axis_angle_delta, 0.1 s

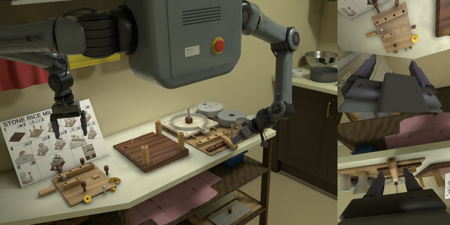R 188 -451 71, 71 6 -70, -9 100 0, 52. L 385 265 271, 0 -1 -100, -48 -88 0, 94. Base. Camera -747 575 776, 77 -52 -37, -58 -81 -6

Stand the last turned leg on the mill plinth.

right position: -0.3 -0.2 -0.7; rotation: -0.76 0.16 -0.63 0.4
left position: 0.0 0.0 0.0
base: 0.0 0.0 0.0
